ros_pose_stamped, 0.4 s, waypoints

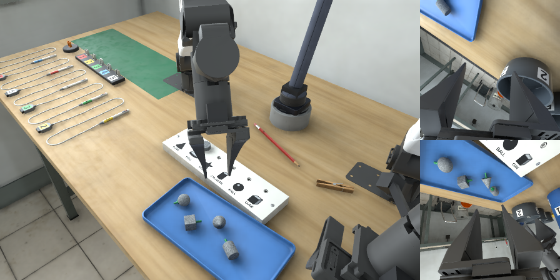R 344 63 930, 36 46 -81, -77 63 2, 38. L 383 307 930, 36 -28 -89, -17 92 -36, 75. Camera 640 335 1336, -55 -53 -64, -69 72 -1
right_pose: {position: {x: 0.3436, y: 0.0626, z: 0.9301}, orientation: {x: -0.405, y: 0.861, z: 0.139, w: 0.275}}
right_gripper: {position: 0.0375}
left_pose: {position: {x: 0.3833, y: 0.3072, z: 0.9297}, orientation: {x: -0.116, y: 0.965, z: -0.167, w: 0.166}}
left_gripper: {position: 0.0750}

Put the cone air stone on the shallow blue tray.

finished: true
